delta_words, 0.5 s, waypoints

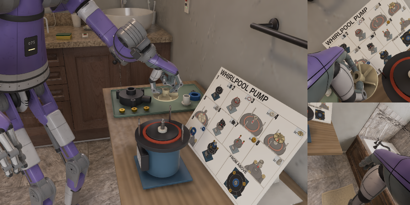R -325 374 479, 0 100 0, 85 0 -53, 96, tips 15 -12 123, 21 106 124, 4 106 125, -13 107 122. L 42 379 809, 0 100 0, -99 0 -16, 10, tips 18 -29 107, 18 -63 108, 7 -44 64, -10 -42 56. Base. Camera 596, 0 45 89, 100 -1 0

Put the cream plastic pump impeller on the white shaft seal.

R right 0 tipaway 0 L left 11 up 5 near 105 ccw 3 close 10t500494497i501509496m500500500r500500500 B500500500
